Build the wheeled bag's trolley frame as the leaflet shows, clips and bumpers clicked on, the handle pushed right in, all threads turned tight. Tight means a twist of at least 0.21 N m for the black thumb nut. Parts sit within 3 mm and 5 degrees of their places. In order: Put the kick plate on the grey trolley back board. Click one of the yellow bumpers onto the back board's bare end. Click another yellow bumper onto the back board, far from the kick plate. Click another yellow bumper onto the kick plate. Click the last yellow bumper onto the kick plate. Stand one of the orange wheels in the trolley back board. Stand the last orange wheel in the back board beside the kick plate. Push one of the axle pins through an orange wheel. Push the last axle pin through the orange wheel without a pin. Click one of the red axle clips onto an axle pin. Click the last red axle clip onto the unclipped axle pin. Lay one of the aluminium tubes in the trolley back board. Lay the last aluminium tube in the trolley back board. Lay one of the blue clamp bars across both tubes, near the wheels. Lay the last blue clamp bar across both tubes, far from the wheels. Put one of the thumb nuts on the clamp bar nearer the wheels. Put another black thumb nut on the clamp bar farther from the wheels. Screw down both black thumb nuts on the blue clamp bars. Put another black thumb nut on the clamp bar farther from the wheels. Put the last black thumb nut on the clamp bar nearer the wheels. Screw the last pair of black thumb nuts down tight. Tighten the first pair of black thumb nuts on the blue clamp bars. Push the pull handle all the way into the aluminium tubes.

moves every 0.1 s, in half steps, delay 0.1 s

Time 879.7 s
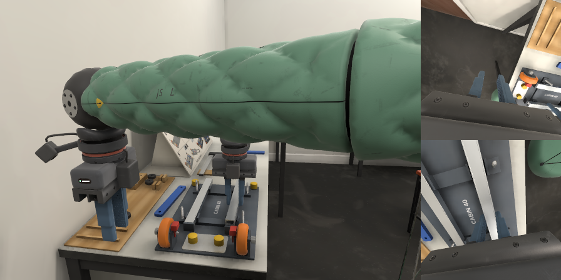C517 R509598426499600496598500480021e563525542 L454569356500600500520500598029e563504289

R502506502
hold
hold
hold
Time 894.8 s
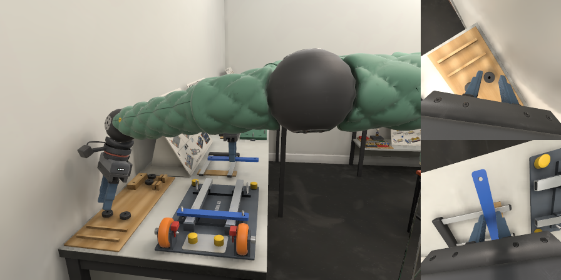C517 R512591489501600500480500402023e590517587 L422595424471594481444500583037e532512353

R466482375500498502500
R467480377
R469484385
R476496415
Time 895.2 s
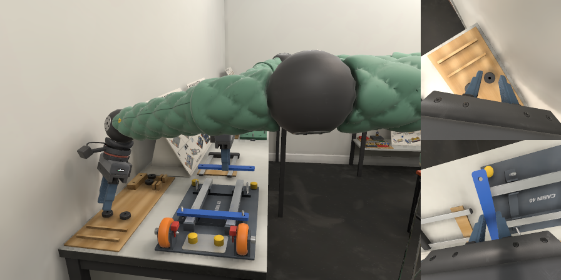C517 R504588463500600501481501402023e575515567 L422595424471594481444500583037e532513353

R488512450
R497516482
R502506498
hold
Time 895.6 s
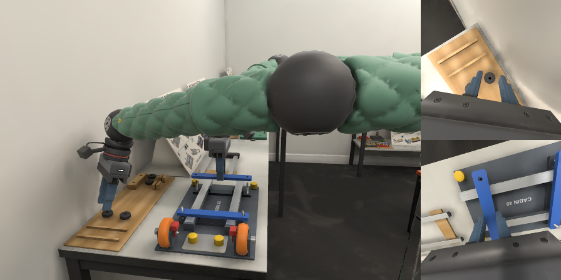C517 R501589451500600501481501402023e569516556 L422595424471594481444500583037e532513353

hold
hold
R502498500
hold
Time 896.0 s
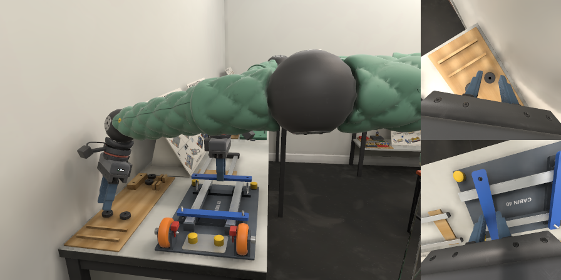C517 R501590450500600500481500402023e569517556 L422595423471594481444500583037e532513353

hold
R502496504
R504496506
R504496506
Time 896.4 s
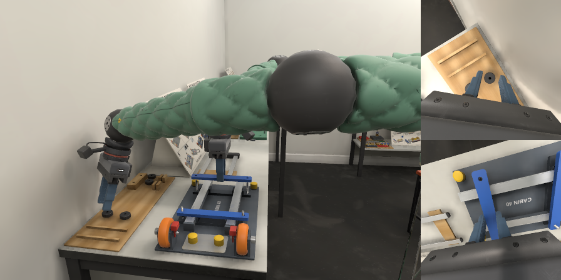C517 R501590451500600500481500402023e569517556 L422595423471594481444500583037e532513353

hold
hold
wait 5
R502500502
R504504500
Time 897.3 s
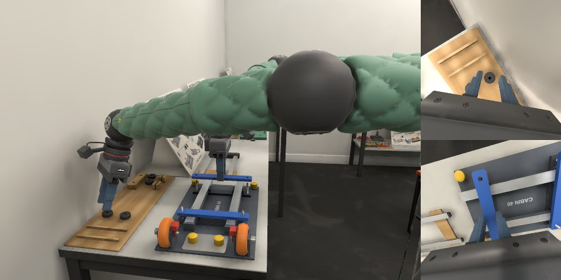C517 R501590451500600500481500402023e569517556 L422595423471594481444500583037e532513353

R504506500
R502506500
R502508502
R502508502
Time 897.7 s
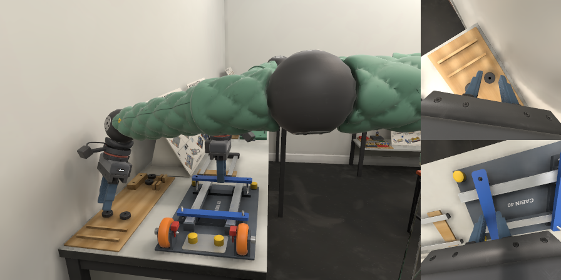C517 R501591451500600500481500402023e569518556 L422595423471594481444500583037e532513353

R502504502
hold
hold
L504508500
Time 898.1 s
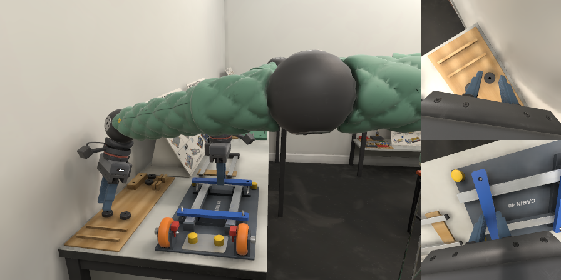C517 R501593451500600500481500402023e569518556 L422595424471594481444500583037e532513353

R502498500 L504520502
R502506500 L504528502
R502514502 L502524502
R504514502 L502516500
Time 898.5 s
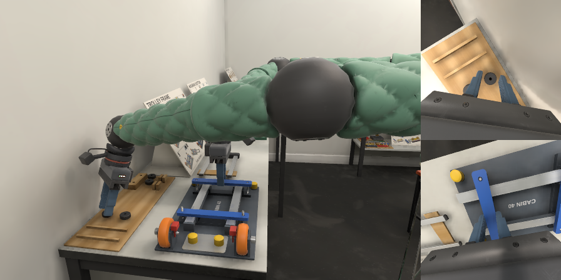C517 R501594451500600500481500402023e569519556 L422600424472594481444500583037e532515353

R504510502 L502506502500500500463
R504506500
hold
L504496500
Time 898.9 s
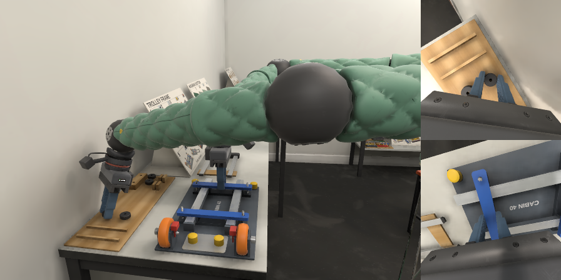C517 R501597451500600500481500402023e569520556 L422602424472594481444500583027e532517353

R502498502500500500510
hold
hold
hold
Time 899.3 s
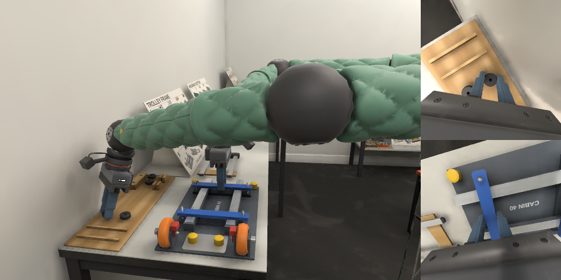C517 R501597451500600500481500402033e569521556 L422602423472594481444500583026e532517353

R502496502
hold
L504492500
L510470500500498500500e497498518
R502494500 L524448497500490500500e500484506
R502474500 L565446487500468500500e505474482
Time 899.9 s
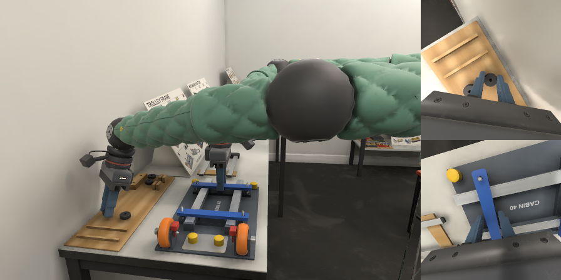C517 R501597451500600500481501402033e569520556 L423598423472594481443500582026e532515353

R496456504498492500504 L611466477500444500500e508478464
R469456513498460500500 L635476472498428500500e512476459
R441472525500426500500 L641482472498420498500e510486466
R425488529500408500500 L641482474500416496500e510492466
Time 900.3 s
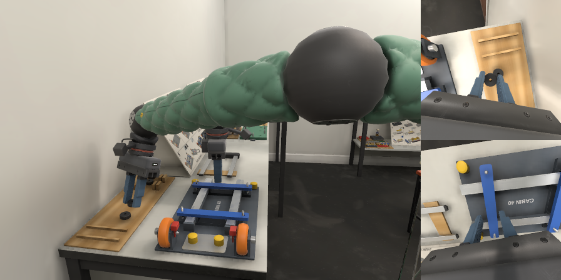C517 R497590453500600500499500400037e569517556 L445592419480594471416499554026e535506342

R427498529500404500500 L635486474500418496500e510498466
R429502529500402500500 L633482476500420498500e512500461
R431498529500402502500 L633482478500422498500e514504457
R431500529500402502500 L637482478500420498500e516504455
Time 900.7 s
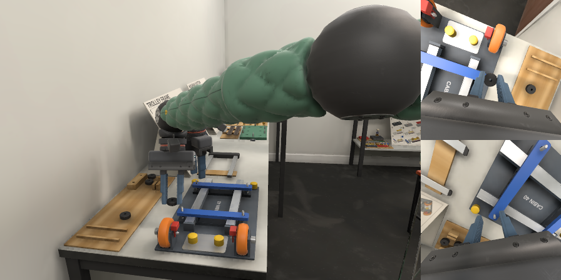C517 R481590458501600500563499422037e567519552 L472589413499594466400499500026e539502331

R431500527500404502500 L633482480500422496500e518508453
R429502527500404502500 L629482480500426496500e522510447
R433500527500406502500 L621484483500434496500e522508451
R433500529500406502500 L609488485500444498500
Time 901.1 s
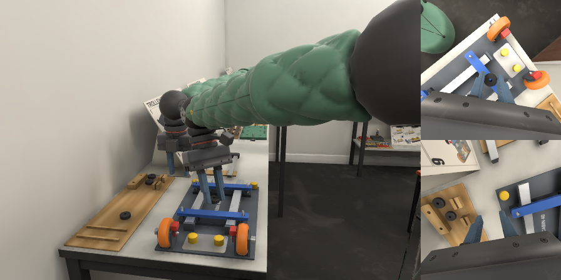C517 R465591464500600500599500487037e563521544 L501586408518594471417500445026e546501314

R433500527500408500500 L580500490500464498500
R433500527500410500500 L548512494500482498500
R431502527500410502500 L524514499500492498500
R431504529500414502500 L510508502
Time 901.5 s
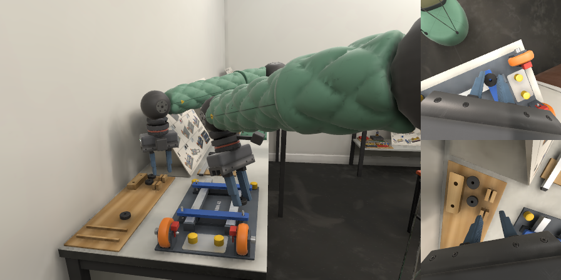C517 R452591469501600500590499543037e561523537 L513587407524594475427500431026e549502309

R445508524500436502500 L504500502
R469516513500462502500
R488516507500484502500
R498508504
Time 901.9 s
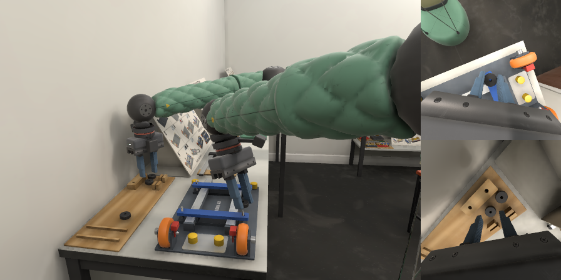C517 R442595473500600500566500575037e558526526 L513588407524594475428500431026e549503308

hold
hold
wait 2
L502496502
L502496506
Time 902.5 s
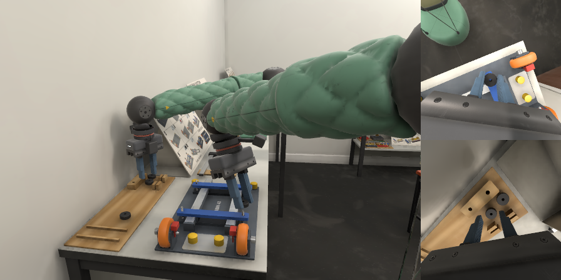C517 R441595473500600500566500575037e558527525 L513588407524594475428500431026e549503308

hold
hold
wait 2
R504496500500498500500
hold
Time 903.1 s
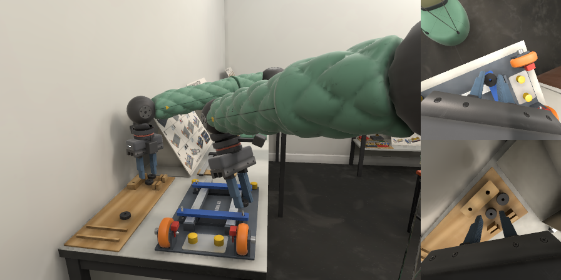C517 R441595473500600500566500575037e558527525 L513588407524594475428500431026e549503309

hold
hold
R504510502 L504500502
R506522502 L504502500
R506528502 L504508500
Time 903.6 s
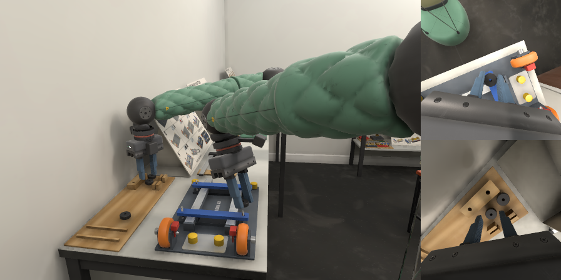C517 R441597473500600500566500575037e558527525 L513588407524594475428500431026e549503309

R504524502 L502514500
R502518500 L502518502
R502508500500502500463 L502518502
R504500500 L504512502
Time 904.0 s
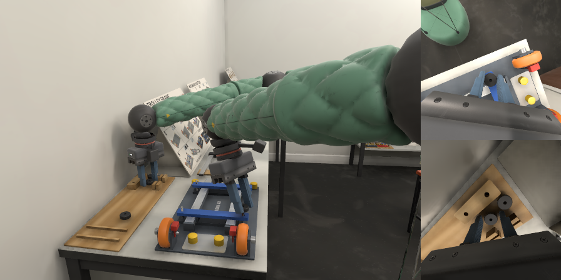C517 R441602473500600500566500575037e558530524 L513592407524594475428500431026e549506309

hold
hold
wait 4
R504492502
R506474500
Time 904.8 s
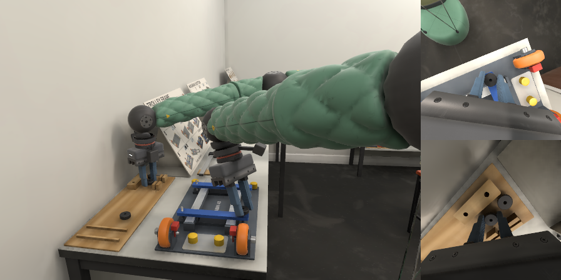C517 R442602473500600500566500575027e558530524 L513593407524594475428500431026e549506309

R514454497
R543448484
R575454471500496500500
R596464460498474500500
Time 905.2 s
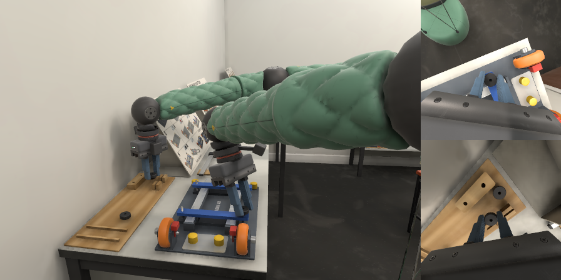C517 R447595470500600501566500575027e559526529 L513593407524594475428500431026e549506309

R600468458498448498500
R600472458500422498500
R596474458500404498500
R592476460500396498500e509494522 Le492512510
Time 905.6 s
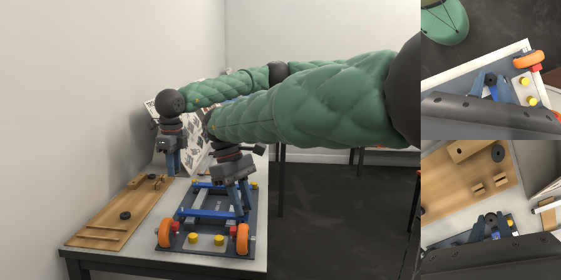C517 R469588461499600500521500598027e564521546 L513593407524594475428500431026e549506309

R583480464500406498500e507496514 Le493504512
R557494475500432498500e502508504
R535510486500458498500e498520496
R514512495500480500500e496518490
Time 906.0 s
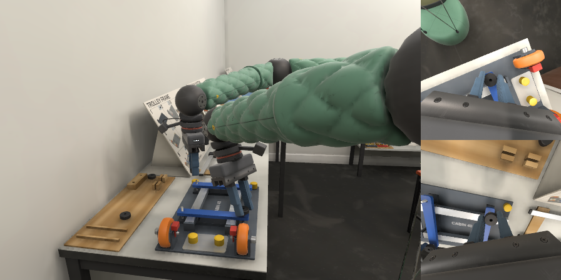C517 R481587455500600500473500596027e566520549 L513593407524594475428500431026e549505309

R506506500498494500500e493516488
Re493512488
hold
hold
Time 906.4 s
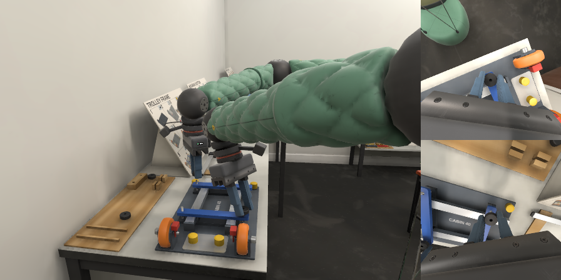C517 R482589455500600500468501595027e566521550 L513593407524594475428500431026e549505309

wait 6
R500500500 L502498502500500500510
R498504500
R500510500
R502514502
R504518502
